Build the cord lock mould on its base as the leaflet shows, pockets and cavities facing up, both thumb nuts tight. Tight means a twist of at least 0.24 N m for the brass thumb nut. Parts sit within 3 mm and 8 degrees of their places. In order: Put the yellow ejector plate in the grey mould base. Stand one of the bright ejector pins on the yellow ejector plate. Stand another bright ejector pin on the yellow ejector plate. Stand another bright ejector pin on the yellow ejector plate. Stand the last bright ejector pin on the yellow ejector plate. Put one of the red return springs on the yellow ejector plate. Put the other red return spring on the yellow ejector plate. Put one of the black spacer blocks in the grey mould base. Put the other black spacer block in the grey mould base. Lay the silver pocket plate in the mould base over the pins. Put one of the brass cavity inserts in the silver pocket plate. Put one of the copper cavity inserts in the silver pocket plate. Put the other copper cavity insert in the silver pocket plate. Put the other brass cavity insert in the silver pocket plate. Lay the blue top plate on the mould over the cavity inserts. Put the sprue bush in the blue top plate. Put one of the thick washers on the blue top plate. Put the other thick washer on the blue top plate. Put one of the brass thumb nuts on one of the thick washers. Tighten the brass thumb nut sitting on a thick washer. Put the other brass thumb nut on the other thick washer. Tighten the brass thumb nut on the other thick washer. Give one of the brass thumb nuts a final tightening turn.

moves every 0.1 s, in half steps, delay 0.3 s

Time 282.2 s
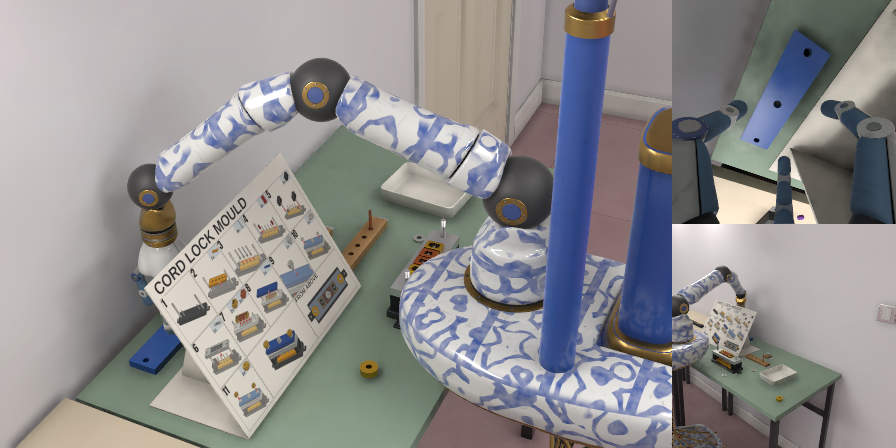C536 R412792590500600500589500454092t500446647i547527647m453527646e482688591

R500500500
hold
hold
hold
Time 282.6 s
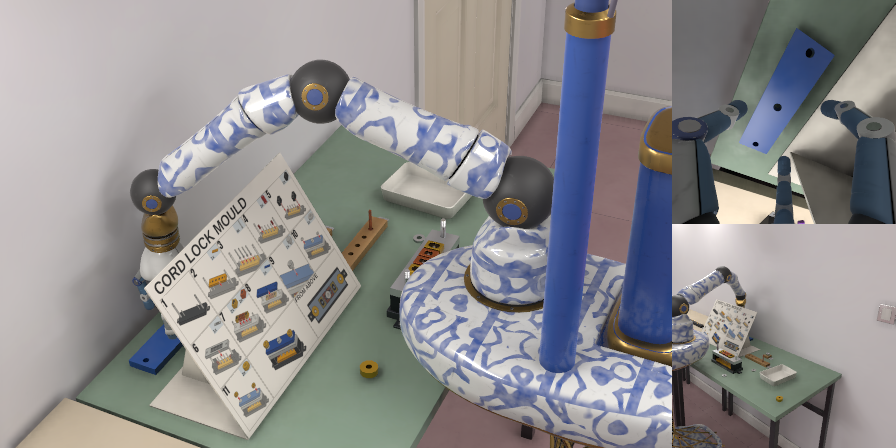C536 R412793590500600500589500454092t500446647i547527647m453527646e482688591

R499510502
R499520502
R498534503
R496540502
R499542502
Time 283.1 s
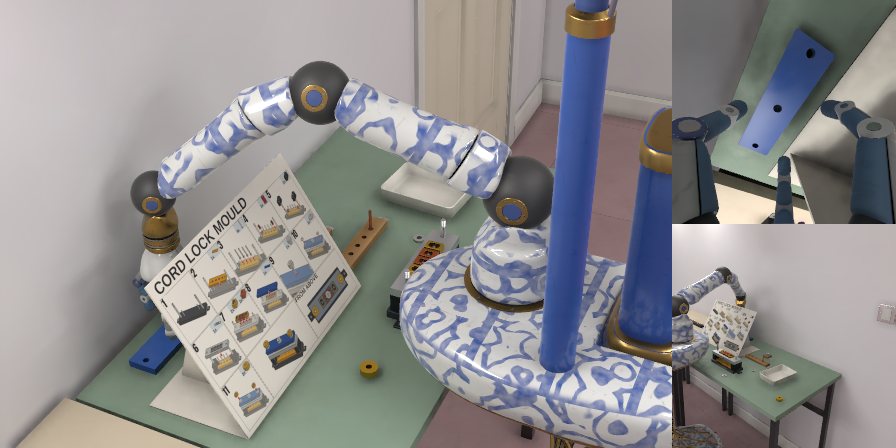C536 R412794590500600500589500454092t500446647i547527647m453527646e482689591

R500538500
R500526500
R500514500
hold
